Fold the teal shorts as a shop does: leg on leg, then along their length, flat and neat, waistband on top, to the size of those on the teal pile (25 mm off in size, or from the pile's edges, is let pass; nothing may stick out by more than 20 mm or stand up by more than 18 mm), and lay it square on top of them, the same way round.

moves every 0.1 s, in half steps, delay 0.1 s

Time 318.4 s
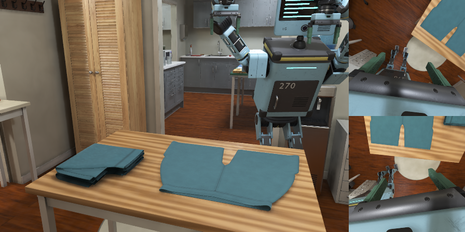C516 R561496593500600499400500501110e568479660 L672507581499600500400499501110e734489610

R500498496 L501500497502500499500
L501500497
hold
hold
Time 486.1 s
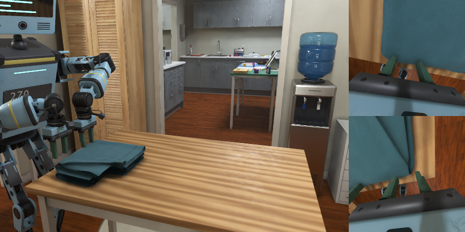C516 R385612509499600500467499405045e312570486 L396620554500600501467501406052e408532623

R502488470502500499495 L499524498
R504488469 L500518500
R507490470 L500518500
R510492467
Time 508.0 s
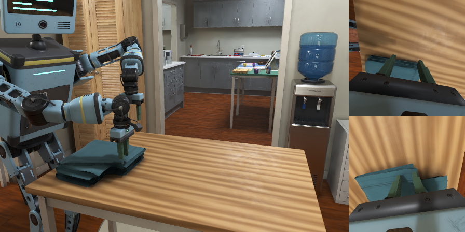C516 R449616511500600500467500406028e372562502 L448596578500600500594500467059e441511649

hold
L500500500
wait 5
R500498500
hold
hold
hold
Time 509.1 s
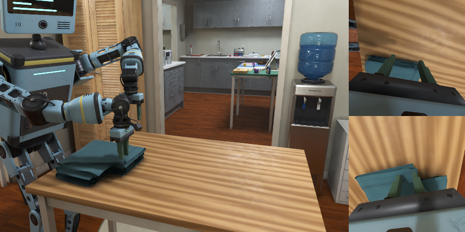C516 R449615511500600500467500406028e372562502 L448596578500600500594500467061e441511649

R500506500
R500512500
R499518498
R501518497
R501520497
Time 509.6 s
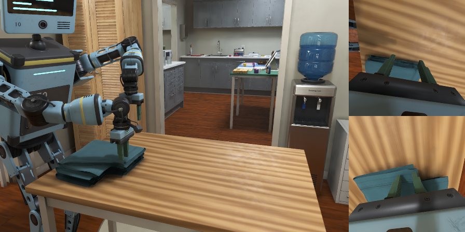C516 R449617511500600500467500406028e372563503 L448596578500600500594500467061e441511649

R500518500
R499518498
R499518498500500500497
R500518500500500500509
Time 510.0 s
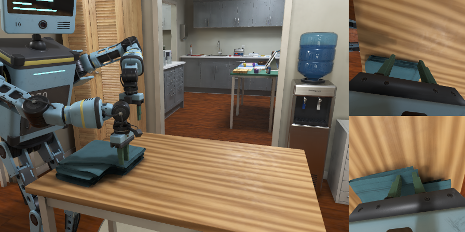C516 R449621511500600500467500406028e372565504 L448596578500600500594500467061e441511649

R499516498
R499514498
hold
R499512498
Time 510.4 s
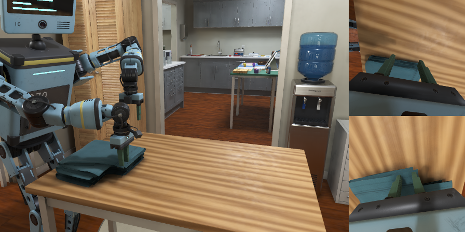C516 R449622511500600501467501406027e372565504 L448596578500600500594500467061e441511649

hold
hold
R499510498
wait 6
R500512500498500501497
R501510502
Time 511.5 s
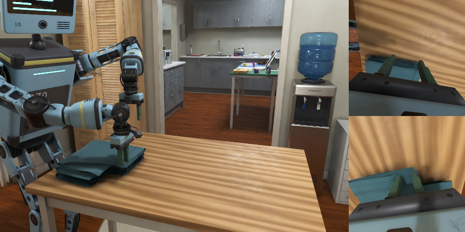C516 R449622511500600501467501406027e372565504 L448596578500600500594500467061e441511649

R501510502500500500494
R501510502
hold
R499510503
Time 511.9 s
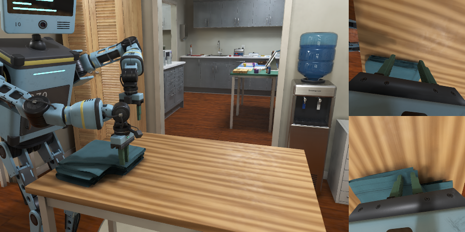C516 R449622511500600501467501406021e372565504 L448596578500600500594500467061e441511649

hold
R500508500498500501497
R500508500498500501509
hold
hold
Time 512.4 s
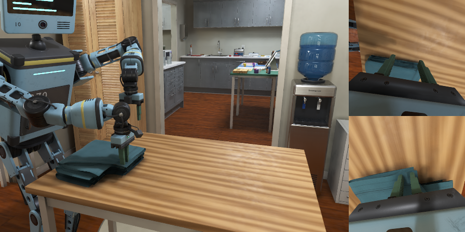C516 R449622511500600500467500406019e372565505 L448596578500600500594500467061e441511649

hold
hold
R500510500500500500497
R499510503
R499510503500500500496
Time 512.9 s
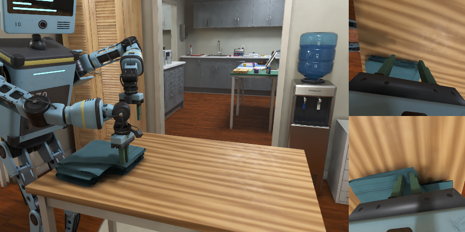C516 R449622512500600500467500405017e372565505 L448596578500600500594499467061e441511649

R499510503
R501510502
hold
hold
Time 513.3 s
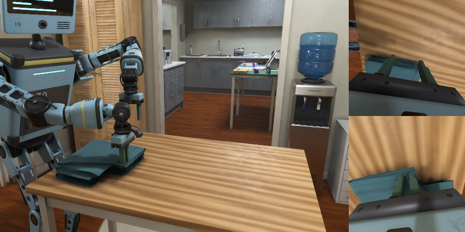C516 R449622512500600500467500405013e372565505 L448596578500600500594500467061e441511649

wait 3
R498496501
R500484500
R500474496
R496466493
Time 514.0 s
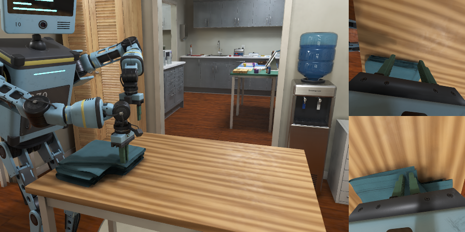C516 R449621512500600500467500405013e372565504 L448596578500600500594500467061e442511649

R492468491
R491470487500500500506
R491474482
R491476482501502502509
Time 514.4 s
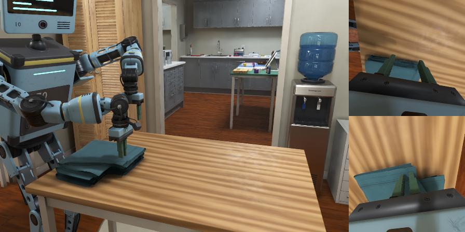C516 R448613510500600500467500405014e371563501 L448596578500600500594500467061e441511649

R489482479
R489486479500500500503
R489492479
R491496482
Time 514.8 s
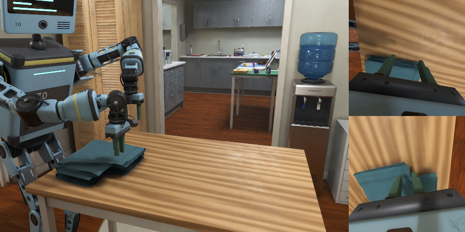C516 R446609505500600500467500406026e369562497 L448596578500600500594500467061e441511649

R493498485
R496500486
R497500492
R499500498502500499503
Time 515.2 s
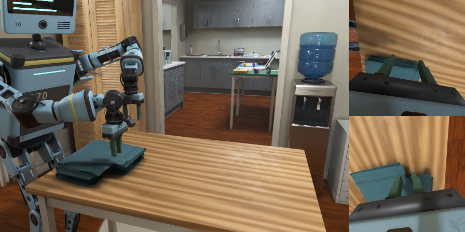C516 R444608502500600500467500406026e367562494 L448596578500600500594500467061e441511649

hold
hold
hold
hold
R491500504
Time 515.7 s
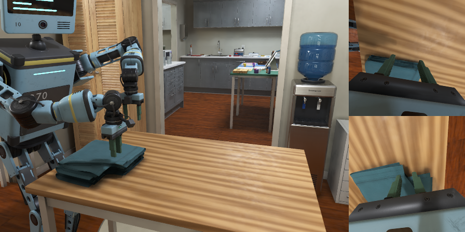C516 R444608501500600501467501406029e367562494 L448596578500600500594500467061e441511649

R480500506
R469502508
R463502512498500501504
R455500515
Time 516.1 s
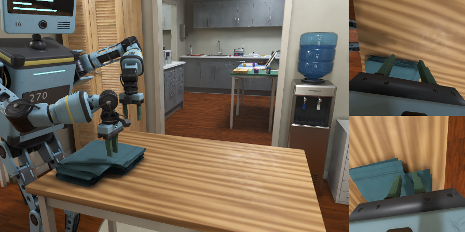C516 R439608503500600500467501406029e364565491 L448596578500600500594500467061e441511649

R449500516501500502504e464518466
R444502520e461506458
R438502521500500500503e457498456
R431502523e456496457
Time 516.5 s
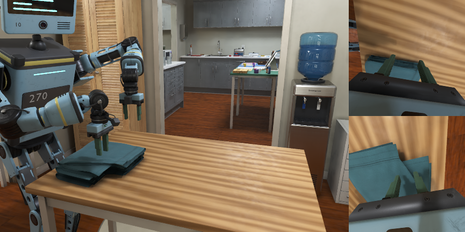C516 R427609507500600500467500406038e356568483 L448596578500600500594500467061e442511649

R430504524501500502503e458494461
R430508524e459500467
R433506522500500500503e462498470
R438510521e464502478
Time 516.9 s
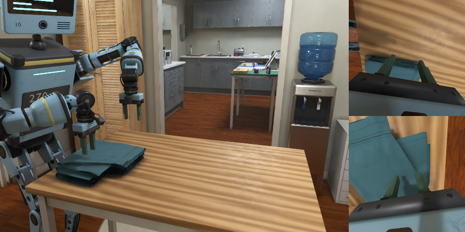C516 R412610512500600500467500406044e346568474 L448596578500600500594500467061e442511649

R444510520e469506485
R450512518501498502500
R457516514499498503504
R466514510
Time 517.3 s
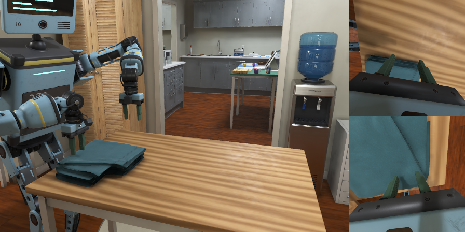C516 R399612516500600500467500405048e339569470 L448596578500600500594500467061e441511649

R472514508
R481514507
R489512505
hold
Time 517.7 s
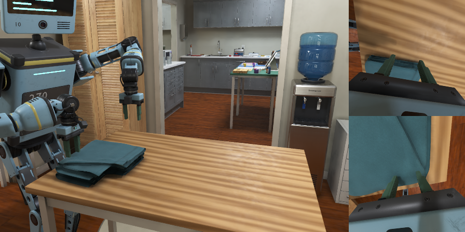C516 R394615518500600500467500405048e335571469 L448596578500600500594500467061e441511649

R498502501500500500503
hold
hold
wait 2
R500504500
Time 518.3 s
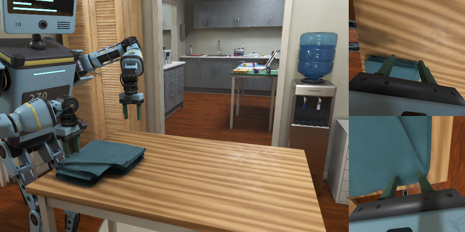C516 R394616518500600500467499405051e335572469 L448596578500600500594500467061e441511649

R499510498
R499518498
R502522499
R500524500
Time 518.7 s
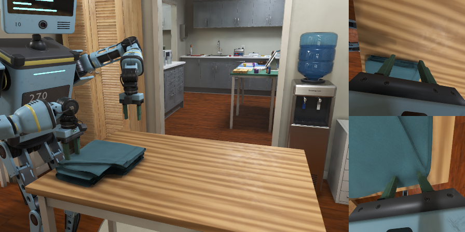C516 R394618518500600500467500405051e334573469 L448596578500600500594500467061e441511649

R500524500500500500497
R500522500500500500496
R500518500
R499520498
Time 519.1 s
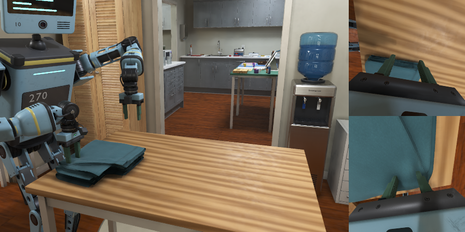C516 R394622518500600500468500405047e333574470 L448596578500600500594499467061e441511649

hold
hold
R499520498499502503503
hold
hold
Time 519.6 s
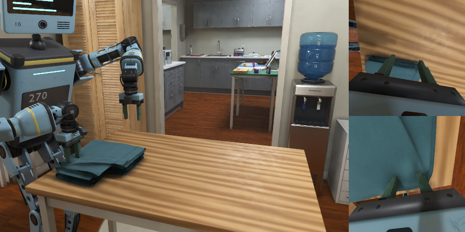C516 R394622518500600500467500406048e333575470 L448596578500600500594500467061e442511649

R499518498498500501500
hold
R499520498
hold
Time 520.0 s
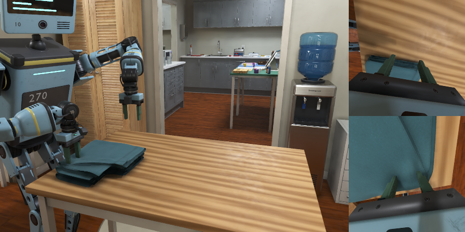C516 R394622518500600500467500405050e333575470 L448596578500600500594500467061e442511649

hold
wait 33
R497506499
R496494498
R497480495500500500497
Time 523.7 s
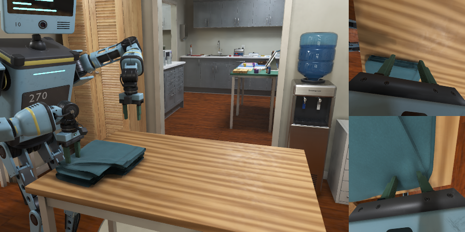C516 R394621518500600500467500406050e333574470 L448596578500600500594500467061e441511649

R497468495500500500503
R496466493
R495470492498500501506
R492474488e497478488
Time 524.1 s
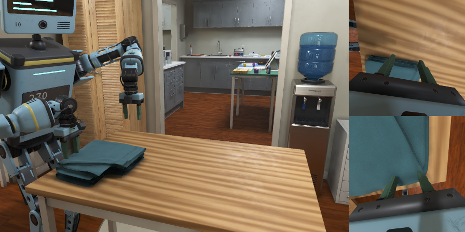C516 R393615516500600500467500406059e333572469 L448596578501600500594499467061e441511649

R491478487501500502506e493474485
R492484484
R493488485500500500504
R494494487
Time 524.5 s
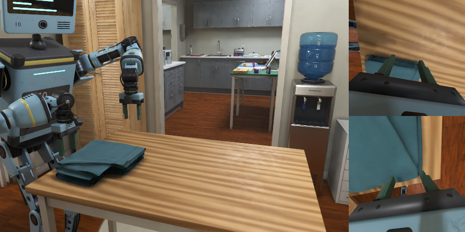C516 R391610513499600500467500406070e332568466 L448596578500600500594499467061e441510649

R495496489
hold
hold
hold
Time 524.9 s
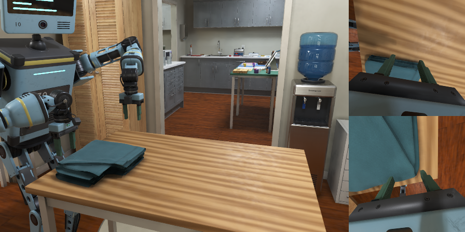C516 R390609512499600500467499406070e330567465 L448596578500600500594500467061e441511649

R499498491
R495492482500500500503
R492488472
R491486468500500500506
R492484462
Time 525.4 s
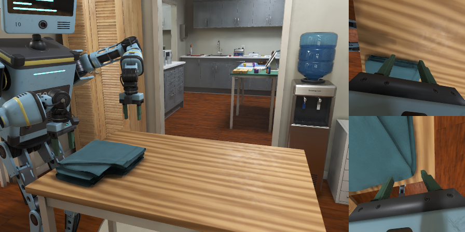C516 R389608508500600499467499406073e327565463 L448596578500600500594500467061e441511649

R493482457500500500504
R494482454
R492482455500500500504
R491482453
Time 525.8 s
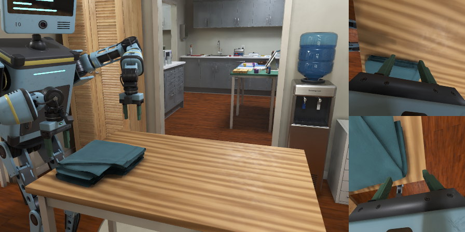C516 R388604499500600500467500406080e322562460 L448596578500600500594500467061e441511649

R492484455500502500503
R494486461
R494488466
R493490471
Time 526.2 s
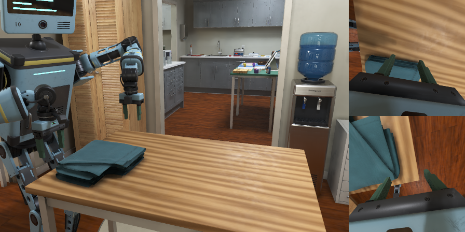C516 R386600489500600500466500406087e317559458 L448596578500600500594500467061e441511649

R493492478
R495496489
R498500497500500500503
hold
